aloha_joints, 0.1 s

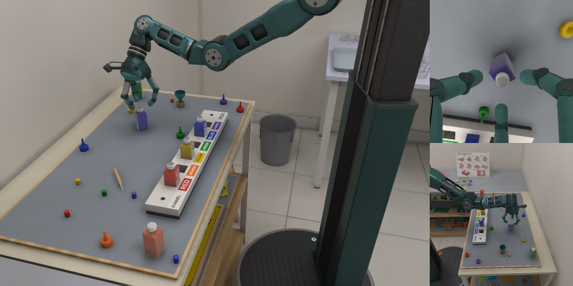R joints 27 48 59 40 -99 106, 596 -188 115, 0 0 -100, -56 -83 0, 54, tips 0 -35 152, 31 18 152, -30 17 152. Torso joints 674. Base. Camera 350 1000 706, 0 -84 -54, -100 1 -1
[0.478, 0.832, 1.030, 0.702, -1.723, 1.842, 0.36, 0.000, -0.035, 0.152, 0.031, 0.018, 0.152, -0.030, 0.017, 0.152, 0.674, 0.000, 0.000, 0.000]

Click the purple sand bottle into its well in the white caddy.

[0.476, 0.825, 1.017, 0.698, -1.706, 1.831, 0.36, 0.000, -0.034, 0.152, 0.030, 0.017, 0.152, -0.030, 0.017, 0.152, 0.674, 0.000, 0.000, 0.000]
